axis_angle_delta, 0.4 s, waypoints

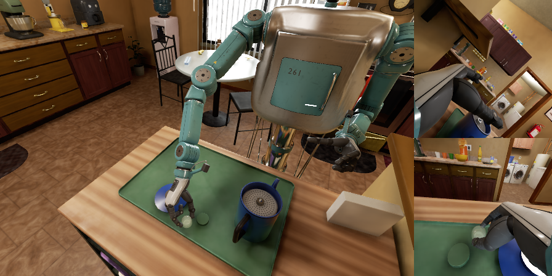R 624 -223 31, 22 53 -82, 92 -40 0, 17, tips 15 24 125, 15 70 125, 6 43 75. L 384 102 286, 57 -82 8, -81 -57 -12, 96, tips 15 12 123, 21 -106 124, 4 -106 125. Camera 900 -31 656, -70 -32 -63, -44 90 3

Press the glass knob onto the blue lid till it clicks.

right position: 0.0 0.0 0.0; gripper: 0.0; thumb: 0.3 3.3 -1.2; index: 0.4 -3.1 -1.2; middle: 0.0 0.0 -0.3
